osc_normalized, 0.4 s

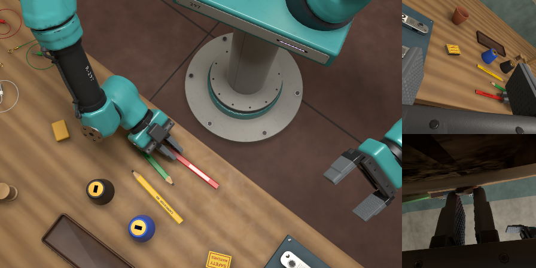R 550 -34 805, 18 80 -57, -98 22 -1, 14. L 519 332 1002, 90 -40 -19, -27 -84 48, 94. Camera 717 118 1755, -24 -11 -96, -43 90 0

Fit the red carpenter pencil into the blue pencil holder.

[-0.002, -0.001, 0.169, -0.034, -0.025, 0.027, 1.00, 0.000, 0.000, 0.000, 0.000, 0.000, 0.000, -1.00]
